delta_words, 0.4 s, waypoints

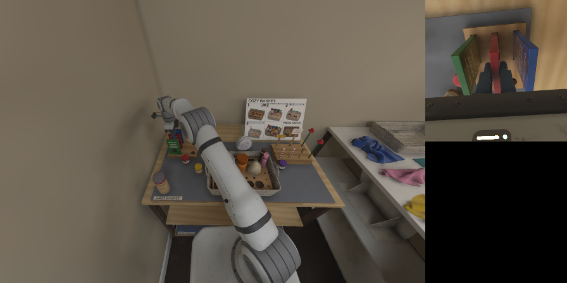R -242 597 661, 1 100 0, 2 0 100, 11. Base. Camera 748, 0 70 71, 100 0 0

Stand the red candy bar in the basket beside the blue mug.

R right 4 up 40 tipaway 0 close 11 B500500500
